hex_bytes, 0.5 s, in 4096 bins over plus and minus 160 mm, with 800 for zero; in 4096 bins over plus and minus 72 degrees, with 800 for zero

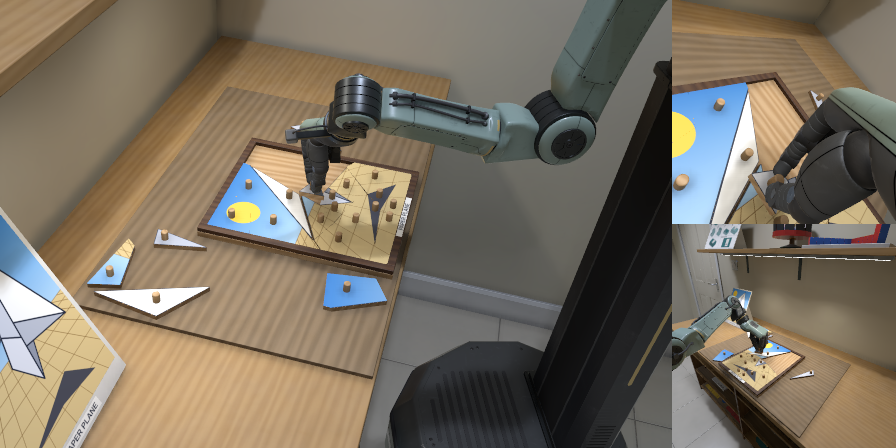R 27 802 1078, -1 100 -1, -26 1 96, 0, tips 20 42 148, 22 69 150, 8 52 81, -13 50 72. Base. Camera 895, 5 64 77, 100 -8 0

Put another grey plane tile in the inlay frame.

7839E67F37F1806A4EFFF800800800800800800800800800800800800800800800
